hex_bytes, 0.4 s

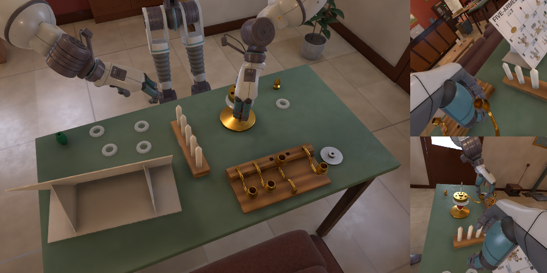R -211 680 702, 7 94 32, 98 -1 -19, 64, tips 22 16 153, 33 100 155, 9 100 154. L 120 745 691, 1 100 1, 13 -1 99, 17, tips 22 -35 153, 35 -74 155, 9 -72 154. Base. Camera 941, 0 79 62, 100 0 0

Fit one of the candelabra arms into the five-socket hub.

800800800800800800778800800800800800800800800800800800807800800800D8D7E392B85282575683880C786834800800800
